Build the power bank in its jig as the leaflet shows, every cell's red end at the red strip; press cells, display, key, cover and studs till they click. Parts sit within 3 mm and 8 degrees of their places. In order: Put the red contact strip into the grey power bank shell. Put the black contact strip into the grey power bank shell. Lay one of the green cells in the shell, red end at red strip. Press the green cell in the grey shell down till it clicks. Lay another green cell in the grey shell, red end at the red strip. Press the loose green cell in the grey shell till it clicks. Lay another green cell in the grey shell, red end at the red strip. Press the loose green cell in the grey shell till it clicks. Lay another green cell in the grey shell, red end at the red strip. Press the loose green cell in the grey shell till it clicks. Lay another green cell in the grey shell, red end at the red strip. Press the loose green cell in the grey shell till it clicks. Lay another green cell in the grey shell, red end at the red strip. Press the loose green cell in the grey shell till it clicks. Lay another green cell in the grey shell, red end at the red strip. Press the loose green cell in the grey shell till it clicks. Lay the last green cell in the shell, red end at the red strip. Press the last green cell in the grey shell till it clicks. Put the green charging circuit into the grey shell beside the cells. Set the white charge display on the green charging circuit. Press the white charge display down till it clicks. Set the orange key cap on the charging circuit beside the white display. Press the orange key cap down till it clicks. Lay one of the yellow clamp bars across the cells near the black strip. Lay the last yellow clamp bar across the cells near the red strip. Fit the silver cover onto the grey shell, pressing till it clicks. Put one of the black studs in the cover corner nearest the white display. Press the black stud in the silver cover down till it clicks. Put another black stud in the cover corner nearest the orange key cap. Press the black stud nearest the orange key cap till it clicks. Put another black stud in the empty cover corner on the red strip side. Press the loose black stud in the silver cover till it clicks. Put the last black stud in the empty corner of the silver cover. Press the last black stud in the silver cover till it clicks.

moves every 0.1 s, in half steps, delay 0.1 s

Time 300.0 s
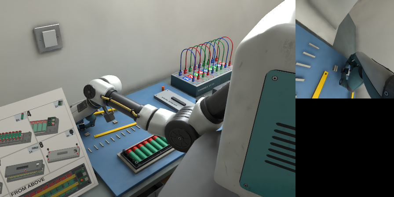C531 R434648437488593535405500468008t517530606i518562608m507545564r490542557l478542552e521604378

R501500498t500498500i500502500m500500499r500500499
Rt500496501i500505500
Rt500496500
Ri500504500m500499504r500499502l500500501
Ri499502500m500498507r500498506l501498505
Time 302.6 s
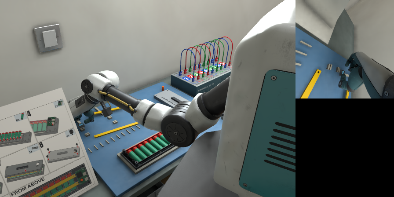C531 R431642440488593535405501468015t517526606i517568608m506544574r490540566l479539559e518601381

R497484497
hold
R501496498
hold
hold
hold
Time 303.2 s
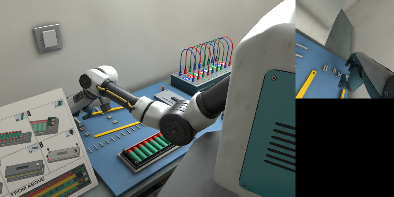C531 R431640440488593535405500468015t517526606i517568608m506544574r490540566l479539559e518600381

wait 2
R501500504500482500500
R500502513500466500500
R502502520499456502500
R501502517499458502500
R501506511500472500500
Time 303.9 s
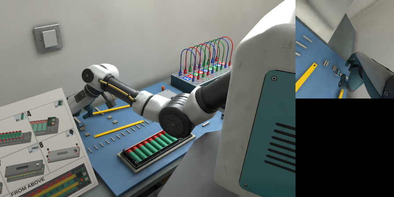C531 R431641442481593532415500448015t517526606i517568608m506544574r490540566l479539559e517596390

R502510501
R502514494500498500500
R501516496
R501520498
R501522498
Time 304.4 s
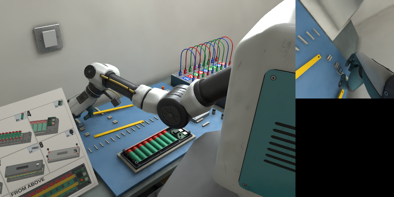C531 R431645443478593530420500440015t517526606i517568608m506544574r490540566l479539559e517594392

R501518498
R501512498t500505500i500495500
hold
R501498496i500495500
Ri501495500
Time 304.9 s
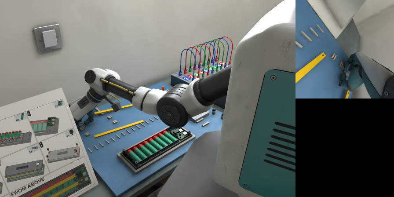C531 R431649444478593530420500441009t517530607i518564608m506544574r490540566l479539559e516594392

Ri500499500
Rt500499499i500498499m500500499
Rt501502498i501496497m500500497r500500497l500500498
Rt501503498i501495497l501500497
Rt501505498i501495498m500500497r500500497
